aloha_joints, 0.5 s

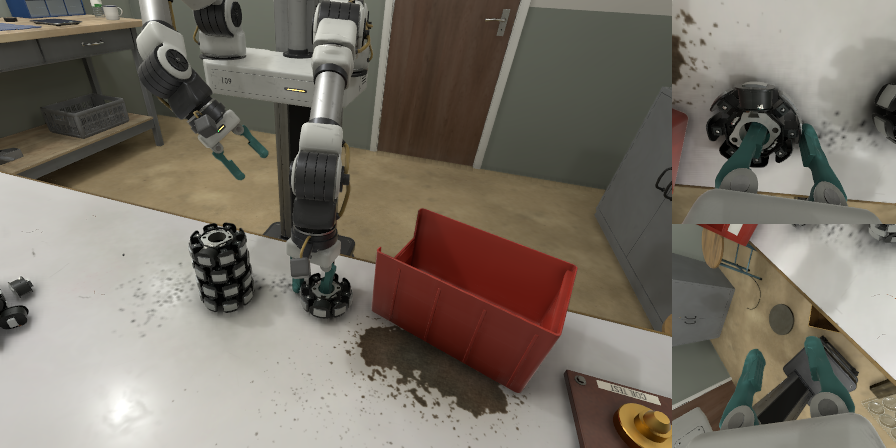R joints -6 56 26 80 25 47 -48, 479 132 897, -18 60 -78, 73 -45 -52, 45. L joints 15 80 2 44 -1 49 -20, 619 312 766, 11 1 -99, -11 -99 -2, 31. Torso joints 647. Camera 1009 463 1183, -79 -23 -57, -31 95 4
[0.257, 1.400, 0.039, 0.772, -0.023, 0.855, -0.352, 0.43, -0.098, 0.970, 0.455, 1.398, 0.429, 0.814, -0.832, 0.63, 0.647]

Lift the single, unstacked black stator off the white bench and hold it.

[0.303, 1.220, 0.097, 1.086, -0.030, 0.619, -0.489, 0.01, -0.111, 0.971, 0.443, 1.381, 0.417, 0.813, -0.822, 0.63, 0.647]
